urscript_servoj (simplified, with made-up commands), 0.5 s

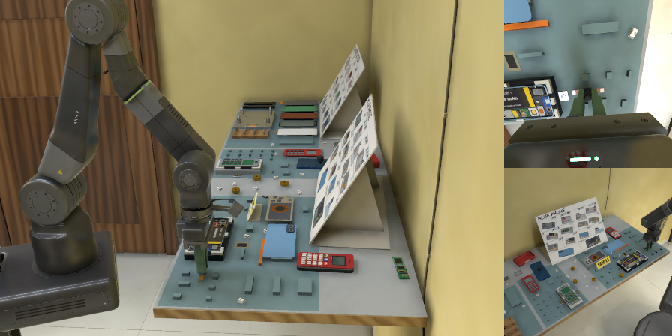R joints 23 30 112 0 38 -1, 362 -199 34, 0 0 -100, -36 -93 0, 12. Torso joints 393. Base. Camera 223 -1244 712, 23 89 -39, 96 -26 -4
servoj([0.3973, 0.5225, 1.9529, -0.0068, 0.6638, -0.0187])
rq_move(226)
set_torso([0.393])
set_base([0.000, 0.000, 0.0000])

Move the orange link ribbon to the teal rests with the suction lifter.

servoj([0.3029, 0.5583, 2.0204, -0.2689, 0.5912, 0.2964])
rq_move(255)
set_base([0.000, 0.000, 0.0001])
